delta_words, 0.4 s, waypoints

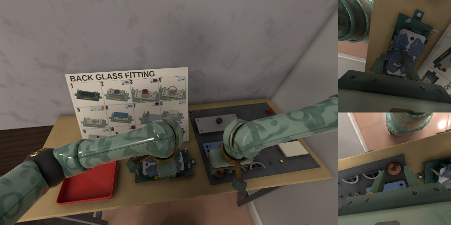R 176 503 180, 0 100 0, -99 0 -11, 50. L -15 489 184, 0 100 4, -21 -4 98, 52. Base. Head -7 49. Camera 547, 0 75 66, 100 0 0

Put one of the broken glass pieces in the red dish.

R right 0 L left 1 down 20 near 1 tipaway 0 B500500500
